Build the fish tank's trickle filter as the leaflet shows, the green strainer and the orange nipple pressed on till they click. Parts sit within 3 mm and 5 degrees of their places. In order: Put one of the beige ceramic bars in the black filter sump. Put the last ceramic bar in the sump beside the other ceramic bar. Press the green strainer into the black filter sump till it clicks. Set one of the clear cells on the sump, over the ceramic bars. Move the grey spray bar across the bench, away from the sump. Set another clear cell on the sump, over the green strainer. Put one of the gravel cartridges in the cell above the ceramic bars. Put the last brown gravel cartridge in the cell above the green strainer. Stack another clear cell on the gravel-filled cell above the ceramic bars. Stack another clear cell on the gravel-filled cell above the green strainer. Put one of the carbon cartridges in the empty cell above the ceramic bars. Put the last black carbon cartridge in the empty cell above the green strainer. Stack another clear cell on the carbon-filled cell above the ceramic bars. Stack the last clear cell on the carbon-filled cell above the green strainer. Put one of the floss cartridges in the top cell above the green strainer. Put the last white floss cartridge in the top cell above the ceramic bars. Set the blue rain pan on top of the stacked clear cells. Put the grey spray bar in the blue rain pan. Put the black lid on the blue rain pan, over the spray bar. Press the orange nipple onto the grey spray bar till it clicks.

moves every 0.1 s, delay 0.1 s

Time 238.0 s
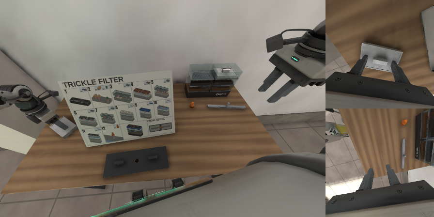C552 R581558309500600500496500600036e627529260 L373619320500600500587500450066e380534255 E485552

L500502500
hold
hold
L500500500500500500460
L500500500500500500460
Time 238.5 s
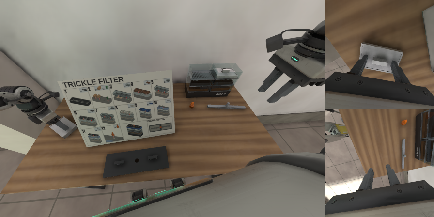C552 R581558309500600500496500600036e627529260 L373620320500600500587500450066e380534255 E485552

L500500500500500500460
L500500500500500500490
L500499500500500500490
L500499500500500500490
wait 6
L500497500
L500492500
L499484499500502500500
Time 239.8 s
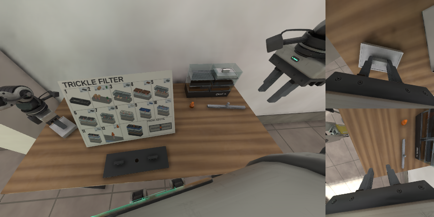C552 R581558309500600500496500600036e627529260 L373620320500600500587500450039e380534255 E485552

L497477498500504500500
L494473497500508500500
L493472495500512500500
L491473493500515500500
L489475492499516500500e495488490
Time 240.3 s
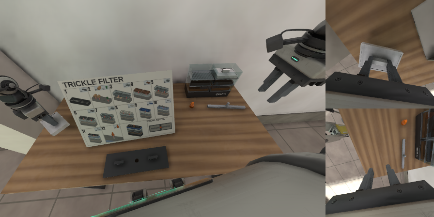C552 R581558309500600500496500600036e627529260 L371607318500600501580500440039e377529250 E485552

L489476493499517500500e497489491
L489477493500517500500e497490490
L489477492500517500500
L489476492500517500500
L489476493500517500500
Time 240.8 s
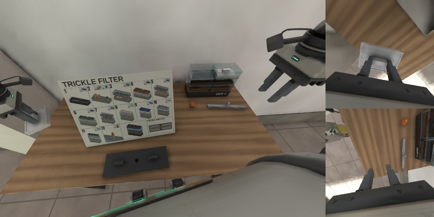C552 R581558309500600500496500600036e627529260 L365594314500600500557500418039e375523244 E485552

L489476493500517500500
L489476493500517500500
L489476492500517500500
L489476492499517500500
L489476493500517500500
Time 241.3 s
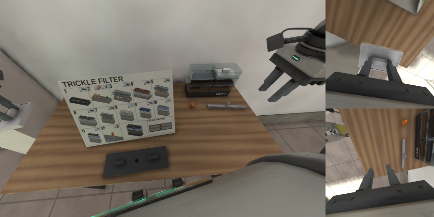C552 R581558309500600500496500600036e627529260 L359580310500600501527501404039e374520239 E485552

L489477493500517500500
L489477493500517500500
L490478493500515500500
L492481494500513500500
L494487496500509500500
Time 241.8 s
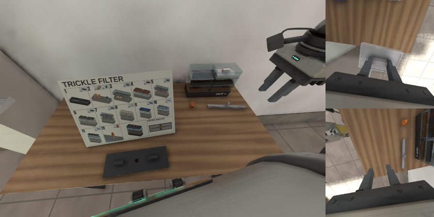C552 R581558309500600500496500600036e627529260 L353568306500600501496501400039e374517237 E485552

L496493498499505500500
L498497499499503500500
L500499500500501500500
hold
L500500500
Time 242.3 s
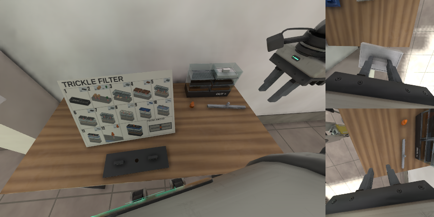C552 R581558309500600500496500600036e627529260 L351564305500600500486500401039e374516237 E485552

hold
B500500496
B499500487
B498500478
R501500499 B497500469
R501500499 L501500501 B497500461
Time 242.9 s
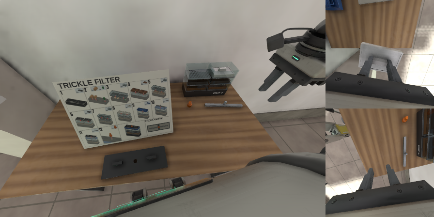C552 R581558309500600500496500600036e627529260 L351564305501600500486501401039e374516236 E485552

B496500453
B495500446
L500499500 B495500440
R501500499500501500500 B495501434
L500500501 B494501429
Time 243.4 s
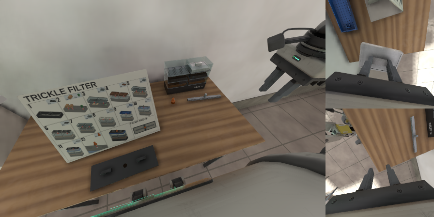C552 R581558309500600500496500600036e627529260 L351564305501600500486500401039e374516237 E485552

B493500425
L501499500 B493500423
B494501421
B494501419
B493500419
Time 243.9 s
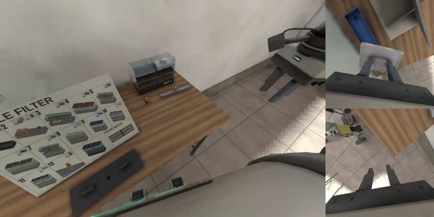C552 R581558309500600500497500600036e627529260 L351563305500600500486500401039e374516237 E485552

B493500420
B493501422
B494501426
B494500430
L500500500 B495500435
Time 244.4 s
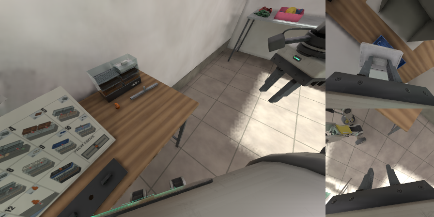C552 R581558309500600500497500600036e627529260 L351564305500600500486500401039e374516237 E485552

B495500440
B496500447
B496500454
L500500499 B497500462
R499500500 B497500471
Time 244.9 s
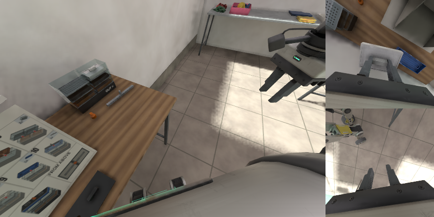C552 R581558309500600500497500600036e627529260 L351564305500600500486500401039e374516237 E485552

L499500499 B498500480
R499500501 B499501488
L499500499 B500500493
B500500485
B499500468
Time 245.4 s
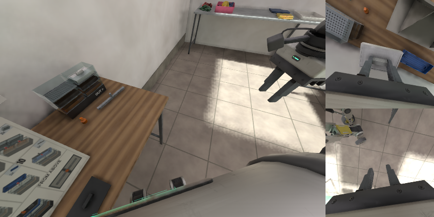C552 R581558309500600500497500600036e627529260 L351564305500600500486500401039e374516237 E485552

L501499502 B499500451
R501500499 B499500442
L501500501 B499500441
B499500447
B499500461
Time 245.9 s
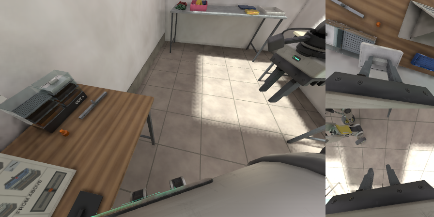C552 R581558309500600500497500600036e627529260 L351564305500600500486500401039e374516237 E485552

B499500479
L499500499
R499500501 L499500498
hold
hold
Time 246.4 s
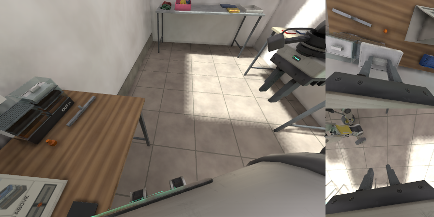C552 R581558309500600500497500600036e627529260 L351564305500600500486500401039e374516237 E485552

R500500500500499500500
hold
hold
E503500
E521500
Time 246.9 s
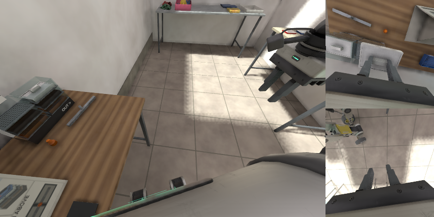C552 R581558309500600500496500600036e627529260 L351564305500600500486501401039e374516236 E485552

E550500
E577500
E588500
E576500
hold
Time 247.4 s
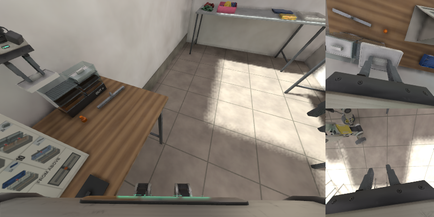C552 R601558280500600500527500596036e629529219 L381564348501600500456500410039e381516276 E503552

hold
hold
hold
hold
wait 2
L499501503
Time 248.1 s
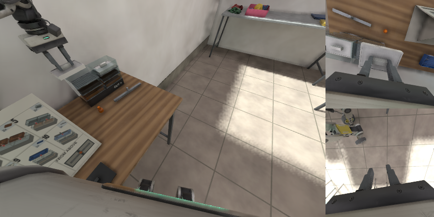C552 R606558268500600500538500592036e627529204 L396564361501600500446500416039e387516289 E510552

L499503507
L498505514500501500500
L497507520
L497508522500502500500
L497509521
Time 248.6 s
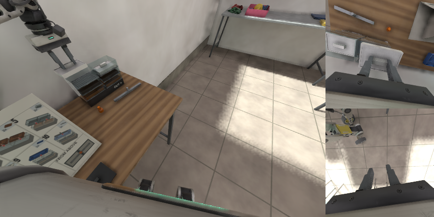C552 R606558268500600500538500592036e627529204 L395566367501600500445500416039e392516294 E510552

L498506515501501501500
L498503509
L498501504
L500500502
L500500501
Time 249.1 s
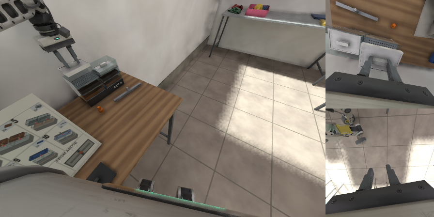C552 R606558268500600500538500592036e627529204 L394569373500600501444501417039e399517301 E510552

hold
hold
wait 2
L502508498500501500500
L504516497
L502522498
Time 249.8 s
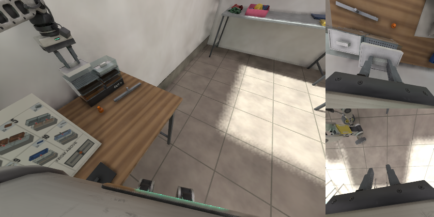C552 R606558268500600500538500592036e627529204 L394570373500600501443501418039e398518301 E510552

L501525499
L500523500
L500519500
L500514500
L500510500
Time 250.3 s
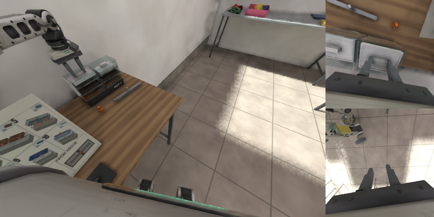C552 R606558268500600500538500592036e627529204 L394582373500600500443500418039e397522300 E510552

L500507500
L501505500
hold
hold
hold
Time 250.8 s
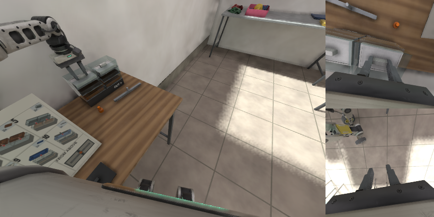C552 R606558268500600500538500592036e627529205 L395585373500600500443500418039e397524301 E510552

L500501500500500500521
hold
hold
hold
L500498500
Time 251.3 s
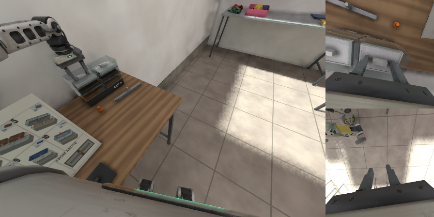C552 R606558268500600500538500592036e627529204 L395586373500600500443500418060e397524301 E510552

L500494500
L500487499
L500477498500498499500
L499471495499495498500
L498469491498492497500
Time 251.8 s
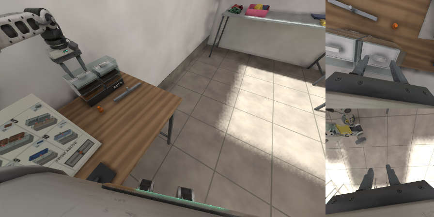C552 R606558268500600500538500592036e627529204 L395578372501600500445501417060e397522300 E510552

L498472488498488497500
L497476485497486496500
L497479483497485495500
L497479484498484494500
L497479484498484494500
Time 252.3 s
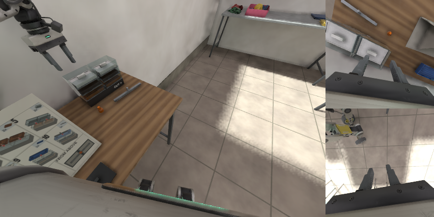C552 R606558268500600500538500592036e627529204 L393564364509600497467500406060e392517295 E510552

L497480484498485495500
L498481485499486495500
L498482487499487495500
L498486489499489496500
L499491493500493498500
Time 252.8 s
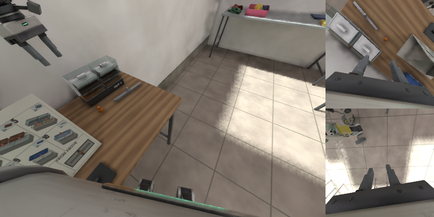C552 R606558268500600500538500592036e627529205 L392554357519598499493500400060e386515288 E510552

L499495497500496499500
L500498499
hold
L500500500
hold
B497500497
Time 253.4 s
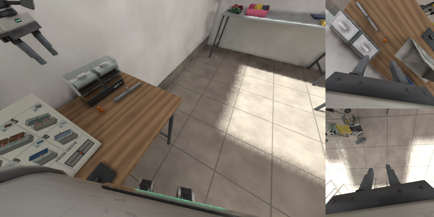C552 R606558268500600500538500592036e627529205 L391552355521598500499500400060e385515285 E510552

B488500486
B475501470
R501500497 L501498498e500496499 B462502455
L501499499 B453502444
R500500498 L501499500 B446503436
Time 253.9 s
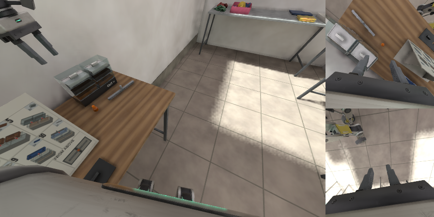C552 R606558268500600500538500592036e628529210 L392552355521598500498500400060e384515285 E510552

R500500499 L501500500500501500500 B442503431
B442504430
B445504434
L499501501 B451503441
B460502451
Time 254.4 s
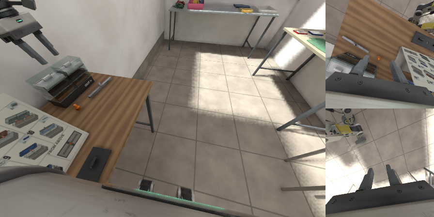C552 R606558268500600500538500592036e628530210 L392552355521598499497500400060e384515286 E510552

B471501464
R499500502 L499501501 B483500479
R499500503 B494500495
L499501500500499500500 B499500510
B498500524
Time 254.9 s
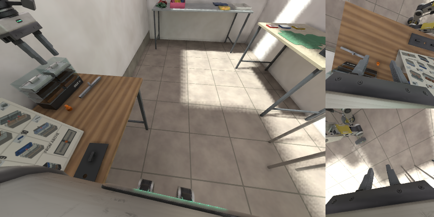C552 R606558268500600501538499592036e627529204 L392552355520598500498500400060e385515286 E510552

R499500500 L498500499 B494500537
B491500549
L498500499 B489499559
R500500501 L499500499 B488499566
B487499571
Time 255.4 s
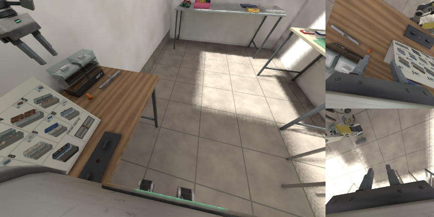C552 R606558269500600500538500592036e627529202 L391552355521598500498500400060e386515288 E510552

B487499574
B487499574
R500500500 L500500500 B488500571
B489500565
B490499557
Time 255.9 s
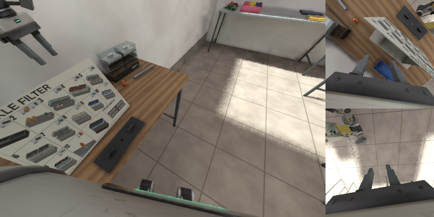C552 R606558269500600500538500592036e627529202 L391552355521598500498500400060e386515288 E510552

B492499547
R501500499 L502500500 B494500536
B497500522
L501500501 B499500509
R501500499 L502500502
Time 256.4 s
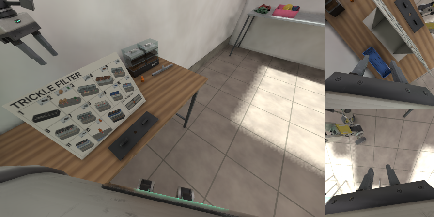C552 R606558269500600500538500592036e627529204 L391552355521598500498500400060e385515285 E510552

hold
R500500500
hold
hold
L499503500500499499540
L497508499500497499540
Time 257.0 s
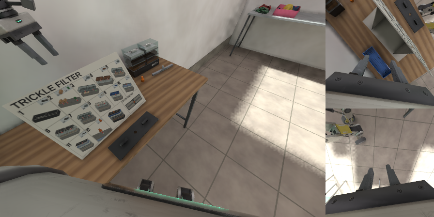C552 R606558268500600500538500592036e627529204 L391552355521598500498500400060e385515285 E510552

L494516498500493498533
L491522498500490496500
L488526498501488495500
L486529497501486495500
L487530497501486495500
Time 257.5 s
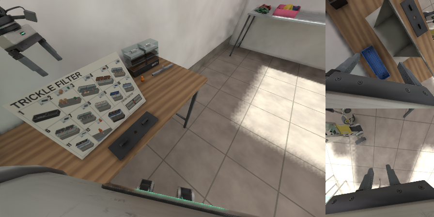C552 R606558268500600500538500592036e627529204 L388561354526597504513500401107e382519282 E510552

L486531497501485495500
L486531497502485495500
L486531497502486496500
L486530497502486496500
L486530498503485495500
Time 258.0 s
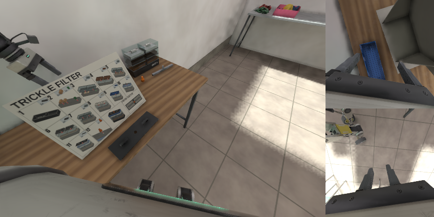C552 R606558268500600500538500592036e627529204 L380579353532594514539500408107e378524275 E510552

L485530498503485495500
L485530497503486496500
L485530497503486496500
L485530498504486496500
L487527498504487497500
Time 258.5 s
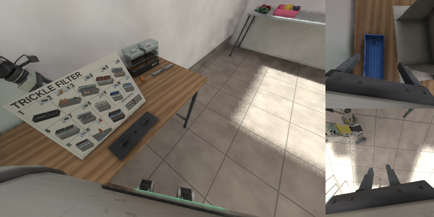C552 R606558268500600500538500592036e627529204 L372595352535590528563500422107e376528270 E510552

L489523498503489498500
L492515499502492498500
L495509500501495499500
L498504500
hold
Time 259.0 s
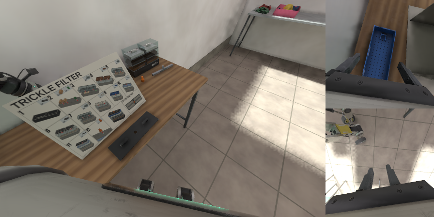C552 R606558268500600500538500592036e627529204 L367606351532587538576500435107e376530269 E510552

L500501499
hold
hold
hold
L500509500
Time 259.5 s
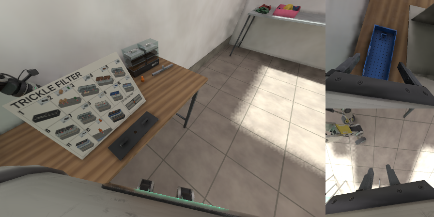C552 R606558268500600500538500592036e627529204 L367606351532587538576500435107e376530269 E510552

L501519500500501500500
L502528501
L501531501500501500500
L501524500
L500512500
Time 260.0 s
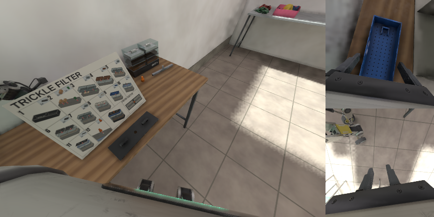C552 R606558268500600500538500592036e627529204 L367619351533587537575500434107e378534275 E510552

L500505500
L500503500e501500506
L500502501
hold
hold
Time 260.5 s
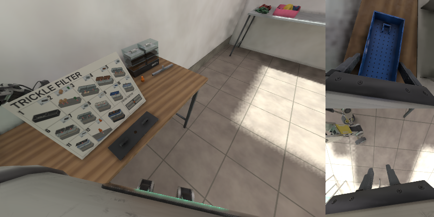C552 R606558268500600500538500592036e627529204 L367621351533587538575500434107e380536277 E510552

hold
L501500500500500500460
L500500500500500500460
L500500500500500500460
L500500500500500500490
L500500500500500500490
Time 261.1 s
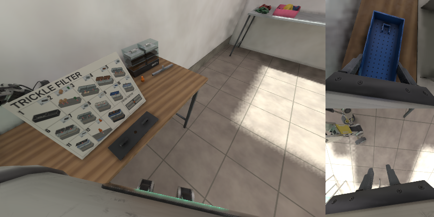C552 R606558268500600500538500592036e627529204 L367621351533587537575500434090e380536277 E510552

L500500500500500500490
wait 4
L500496500
L500490500
L501478500
L503467500500499500500
L506458500500498500500
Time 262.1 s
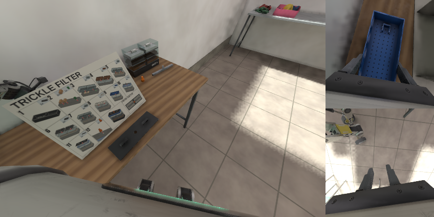C552 R606558268500600500538500592036e627529204 L368615351533587537575500434090e378533275 E510552

L508454500500498499500
L509452499500498499500
L510452499500497500500
L510453500500497500500
L510453500500497500500
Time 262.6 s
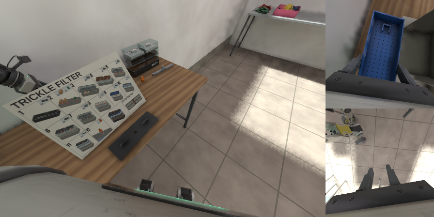C552 R606558268500600500538500592036e627529204 L372590351530587539578500438090e374527262 E510552

L511453500500497500500
L511453500500497499500
L511453500500497499500
L510453500500497500500
L510457499500497500500
